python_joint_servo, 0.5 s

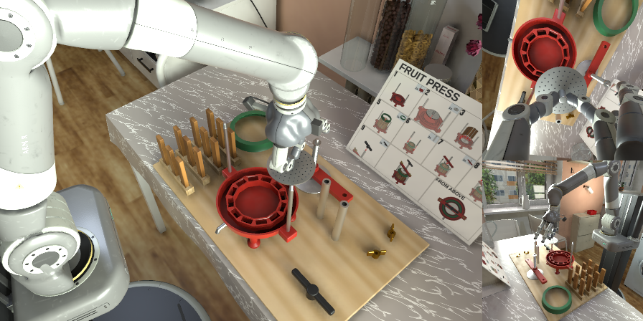R joints -7 13 -10 108 -9 62 -55, 574 0 249, 11 6 -99, 84 52 13, 9, tips 0 -17 175, 30 104 172, 0 15 177, -30 107 170. Torso joints 707. Camera 265 -472 899, 24 60 -76, 90 -42 -5
arm.servo_j([-0.124, 0.231, -0.179, 1.880, -0.163, 1.087, -0.968])
arm.gripper.move(0.009)
arm.move_thumb(0.000, -0.017, 0.175)
arm.move_index(0.030, 0.104, 0.172)
arm.move_middle(0.000, 0.015, 0.177)
arm.move_ring(-0.030, 0.107, 0.170)
torso.move(0.707)

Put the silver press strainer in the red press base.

arm.servo_j([-0.171, 0.229, -0.134, 2.179, -0.039, 0.740, -0.831])
arm.gripper.move(0.000)
arm.move_thumb(0.000, 0.012, 0.159)
arm.move_index(0.030, 0.098, 0.175)
arm.move_middle(0.000, -0.027, 0.151)
arm.move_ring(-0.030, 0.099, 0.175)
